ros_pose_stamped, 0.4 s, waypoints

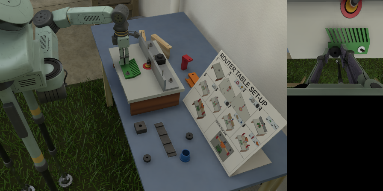R 579 204 166, 1 -1 -100, -1 -100 1, 31. Base. Camera 344 -894 1030, 21 67 -71, 96 -29 1
pose: {position: {x: 0.5785, y: 0.2035, z: 0.1657}, orientation: {x: 1.000, y: -0.004, z: 0.004, w: 0.003}}
gripper: {position: 0.0312}
base: {forward: 0.0000, left: 0.0000, turn_left: 0.000}

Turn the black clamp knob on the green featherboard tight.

pose: {position: {x: 0.5756, y: 0.2040, z: 0.1657}, orientation: {x: 0.897, y: -0.442, z: 0.001, w: 0.000}}
gripper: {position: 0.0255}
base: {forward: 0.0001, left: 0.0002, turn_left: 0.000}
